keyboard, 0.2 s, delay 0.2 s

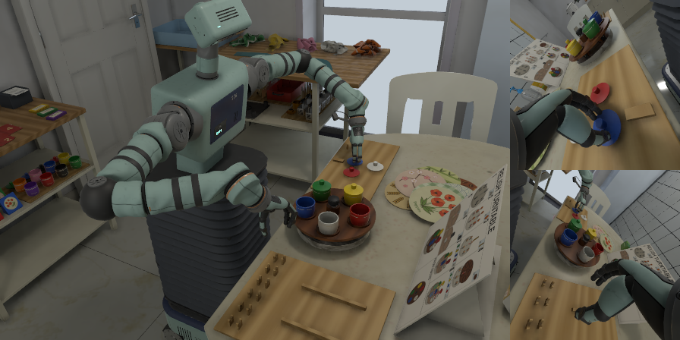R 4 696 837, 0 100 0, 86 0 51, 52, tips 13 7 105, 20 72 105, 5 72 105. L 313 853 1406, 0 100 0, -1 0 100, 29, tips 12 -19 105, 21 -60 105, 5 -60 106. Base. Camera 1637, -4 53 85, 100 7 0

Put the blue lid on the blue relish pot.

R> x1 L> d1 r1
